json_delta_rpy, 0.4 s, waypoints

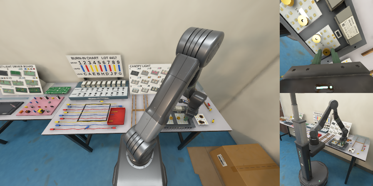R 291 -360 60, 0 0 -100, 88 -48 0, 31. Base. Head 0 45. Camera -88 -2 709, 71 0 -71, 0 -100 0

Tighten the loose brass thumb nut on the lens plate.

{"arm": {"position": {"x": 0.0, "y": 0.1, "z": -0.2}, "rotation": {"roll": 0.1, "pitch": 0.0, "yaw": 51.0}}, "base": {"forward": 0.0, "left": 0.2, "turn_left": 0.0}}
